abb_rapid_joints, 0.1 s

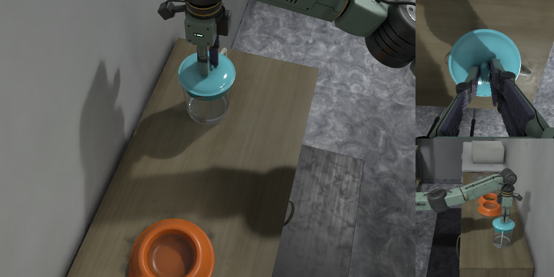R joints -14 104 -78 42 91 -108 -169, 768 385 172, 0 0 -100, 73 -69 0, 17. Torso joints 573. Camera 271 646 830, 44 -23 -87, -49 -87 -2
MoveAbsJ [-13.7,103.9,-78.2,42.3,90.9,-108.2,-168.9], vmax, fine, tool0;
g_MoveTo 17.1;
Set_torso [573.1];

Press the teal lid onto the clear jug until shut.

MoveAbsJ [-13.9,104.1,-78.2,41.9,90.9,-108.4,-169.1], vmax, fine, tool0;
g_MoveTo 57.0;
